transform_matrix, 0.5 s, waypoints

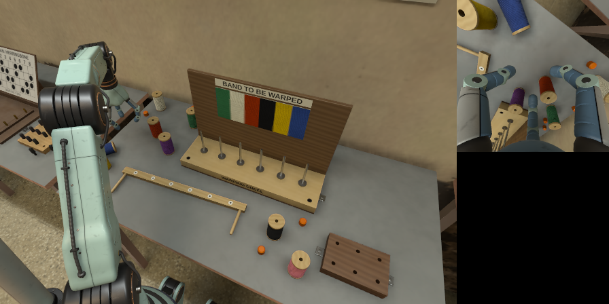R 449 385 134, -1 0 -100, 100 -1 -1, 64, tips 0 -40 147, 34 20 147, -34 20 146. Base. Camera -34 -297 753, 59 31 -75, 42 -90 -4
matrix: 0.006 1.000 -0.007 0.449 1.000 -0.006 -0.003 0.385 -0.004 -0.007 -1.000 0.134; gripper: 0.064; thumb: 0.000 -0.040 0.147; index: 0.034 0.020 0.147; middle: -0.034 0.020 0.146
base: 0.000 0.000 0.000

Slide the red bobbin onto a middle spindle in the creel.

matrix: 0.007 1.000 -0.007 0.529 1.000 -0.007 -0.004 0.329 -0.004 -0.007 -1.000 0.126; index: 0.035 0.020 0.146; middle: -0.034 0.020 0.147
